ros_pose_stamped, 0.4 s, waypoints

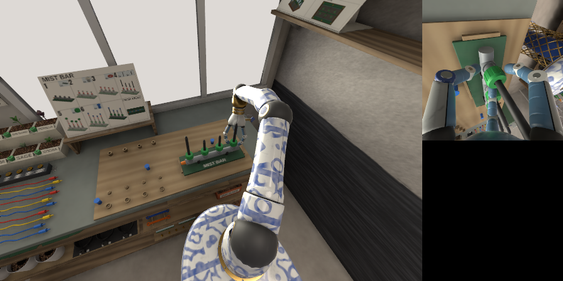R 517 -184 853, -38 22 -90, -77 46 44, 50, tips 0 -33 147, 28 16 147, -29 16 147. Base. Camera 14 124 1515, 62 -22 -75, -34 -94 0
pose: {position: {x: 0.5174, y: -0.1838, z: 0.8526}, orientation: {x: 0.480, y: -0.847, z: -0.196, w: 0.115}}
gripper: {position: 0.0496}
thumb: {thumb_x: 0.0000, thumb_y: -0.0326, thumb_z: 0.1467}
index: {index_x: 0.0283, index_y: 0.0165, index_z: 0.1466}
middle: {middle_x: -0.0289, middle_y: 0.0162, middle_z: 0.1469}
base: {forward: 0.0000, left: 0.0000, turn_left: 0.000}

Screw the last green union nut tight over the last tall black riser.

pose: {position: {x: 0.5194, y: -0.1781, z: 0.8526}, orientation: {x: 0.616, y: -0.754, z: -0.172, w: 0.149}}
gripper: {position: 0.0221}
thumb: {thumb_x: 0.0000, thumb_y: -0.0245, thumb_z: 0.1457}
index: {index_x: 0.0209, index_y: 0.0119, index_z: 0.1456}
middle: {middle_x: -0.0208, middle_y: 0.0121, middle_z: 0.1458}
base: {forward: -0.0001, left: -0.0003, turn_left: 0.000}
